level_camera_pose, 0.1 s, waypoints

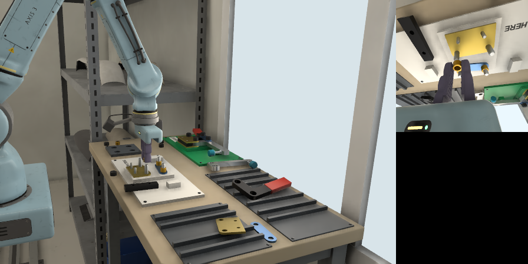R -131 292 912, 0 100 1, -42 0 91, 14. Base. Camera 352, 1 24 97, 100 -3 0
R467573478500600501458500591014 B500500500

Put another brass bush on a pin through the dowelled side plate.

R467573477500600501458499591000
